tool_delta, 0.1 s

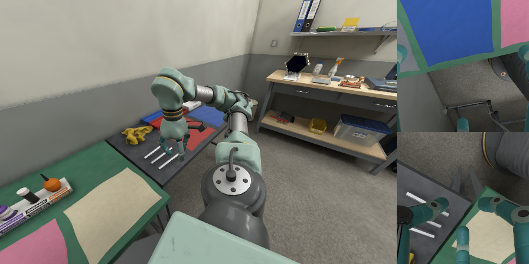R -75 343 350, 0 100 0, -58 0 -81, 43, tips 0 -29 147, 26 15 147, -26 15 147. L -587 280 -218, 0 100 0, 36 0 93, 142, tips 0 82 147, 71 -41 147, -71 -41 147. Base. Head -69 35. Camera 518, 0 58 81, 100 0 0

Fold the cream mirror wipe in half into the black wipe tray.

R500500500500500500499t500500500i500500500m500500500 L500500500500500500500 B494498489 E501500
